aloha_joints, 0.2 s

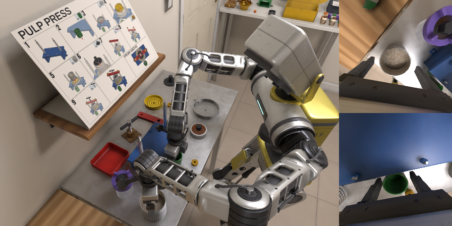R joints 100 6 -113 90 -79 69 -73, 410 24 36, 0 -1 -100, -46 -89 1, 75. L joints 113 39 -123 88 109 -74 44, 499 230 107, 0 0 -100, 5 -100 0, 110. Torso joints 400. Base. Camera 439 612 894, -1 -71 -71, -100 2 -1
[1.975, 0.686, -2.142, 1.533, 1.906, -1.292, 0.760, 1.00, 1.746, 0.105, -1.975, 1.571, -1.381, 1.203, -1.271, 0.68, 0.400, 0.000, 0.000, 0.000]

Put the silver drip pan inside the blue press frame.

[1.975, 0.686, -2.142, 1.534, 1.906, -1.292, 0.761, 1.00, 1.766, 0.112, -1.958, 1.579, -1.364, 1.222, -1.274, 0.68, 0.401, 0.000, 0.000, 0.000]
